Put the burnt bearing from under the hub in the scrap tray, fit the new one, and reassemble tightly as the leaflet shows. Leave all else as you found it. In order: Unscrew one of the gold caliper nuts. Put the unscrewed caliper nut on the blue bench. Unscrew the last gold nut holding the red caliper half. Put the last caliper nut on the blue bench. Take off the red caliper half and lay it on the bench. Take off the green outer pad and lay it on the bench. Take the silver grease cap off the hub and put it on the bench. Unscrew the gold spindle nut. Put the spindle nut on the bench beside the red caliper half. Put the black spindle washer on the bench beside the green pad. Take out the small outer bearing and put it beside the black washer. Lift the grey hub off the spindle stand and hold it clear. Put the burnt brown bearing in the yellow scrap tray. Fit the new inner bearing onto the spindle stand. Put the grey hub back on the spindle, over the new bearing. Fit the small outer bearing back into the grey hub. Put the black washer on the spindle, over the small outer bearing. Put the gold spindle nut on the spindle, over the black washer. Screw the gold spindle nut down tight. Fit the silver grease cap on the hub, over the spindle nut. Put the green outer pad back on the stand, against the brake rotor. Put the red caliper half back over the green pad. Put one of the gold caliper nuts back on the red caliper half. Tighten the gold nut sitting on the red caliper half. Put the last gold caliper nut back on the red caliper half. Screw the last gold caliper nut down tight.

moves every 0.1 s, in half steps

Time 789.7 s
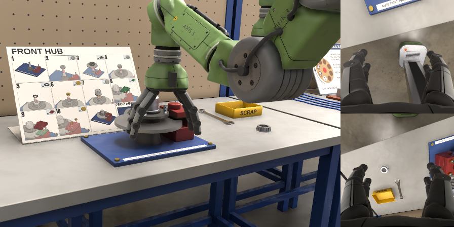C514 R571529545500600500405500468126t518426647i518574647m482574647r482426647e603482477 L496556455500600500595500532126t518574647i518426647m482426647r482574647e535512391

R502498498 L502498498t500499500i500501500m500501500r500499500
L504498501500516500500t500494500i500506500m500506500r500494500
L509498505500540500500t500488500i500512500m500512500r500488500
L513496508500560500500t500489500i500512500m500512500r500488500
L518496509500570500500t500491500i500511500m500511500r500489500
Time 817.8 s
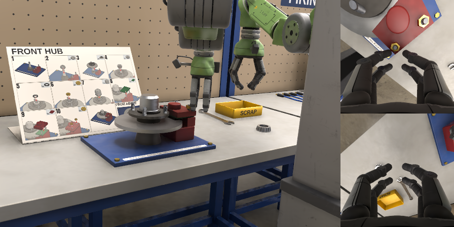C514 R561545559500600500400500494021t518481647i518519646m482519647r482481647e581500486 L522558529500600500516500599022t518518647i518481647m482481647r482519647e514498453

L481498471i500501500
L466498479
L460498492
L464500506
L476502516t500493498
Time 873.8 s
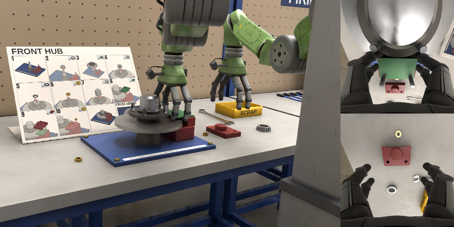C514 R549560562500600500446500584115t519434647i518565647m482565646r482434647e576513491 L500565531500600500445500583070t518544647i518458647m482449647r482552646e505497453

Li500491500m500510500r500488500
Li500501500m500512500r500487500
L499496496m500513500r500486500
L499482496m500514499r500484500
L500464498i500501500m500515499r500483499
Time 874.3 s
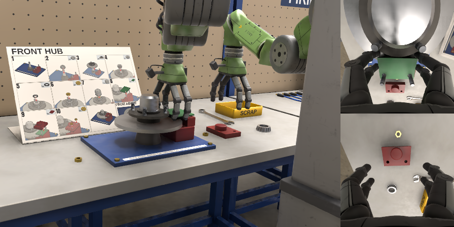C514 R549560562500600500446500584115t519434647i518565647m482565646r482434647e576513491 L500563531500600500445500583074t518545647i518455647m482449646r482552646e505497453

L500438498m500516499r500482499
L499418496m500518499r500481499
L499400496m500519499r500480499
L499394496m500521499r500479499
L493402493m500522499r500478499
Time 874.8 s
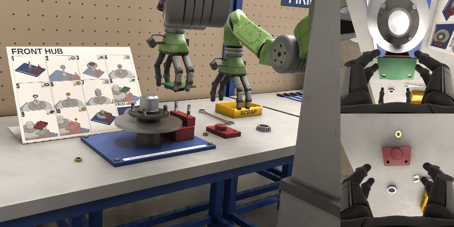C514 R549560562500600500446500584115t519434647i518565647m482565646r482434647e576513491 L500540530500600501445499583074t518545647i518455647m482448646r482551646e505488453

L484416486m500523499r500477499
L463448473m500524498r500475498e484482488
L443478458m500525498r500474498e476504473
L425508445m500527498r500473498e472520464
L415524438m500528498r500472498e471528458
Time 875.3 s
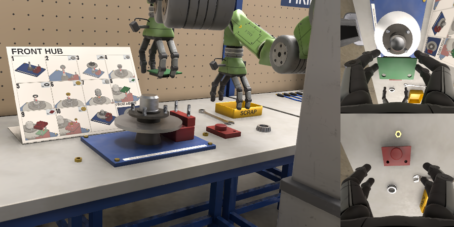C514 R549560562500600500446500584115t519434647i518565647m482565646r482434647e576513491 L487533521500600500445500583074t518545647i518455647m482449646r482551646e501486448

Re498500502 L413534435m500529498r500471498e471534456
Re498496502 L413532435m500530497r500470497e473534458
L413534435m500531497r500469497
L411534435m500532497
L411534437m500533496r500467496
